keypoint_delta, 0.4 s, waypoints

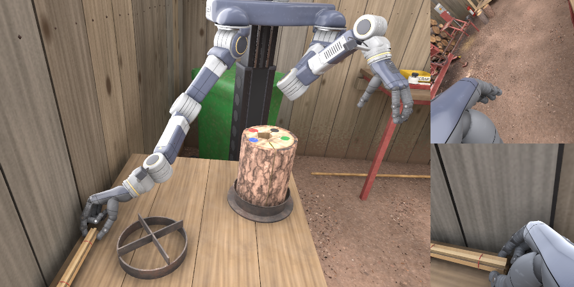R -289 569 522, -19 69 -70, -98 -21 6, 10, tips 17 29 124, 15 65 125, 7 44 73, -10 40 65, -21 39 59. L 479 284 742, 0 100 0, -45 0 89, 96, tips 15 12 123, 21 -106 124, 4 -106 125, -13 -107 122, -28 -104 102. Base. Camera 586, 2 48 87, 100 -5 0

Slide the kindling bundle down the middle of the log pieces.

R501495500489497501510502500t499508499i501490498m500500496r500500496l501500496 L500500500 B500500500
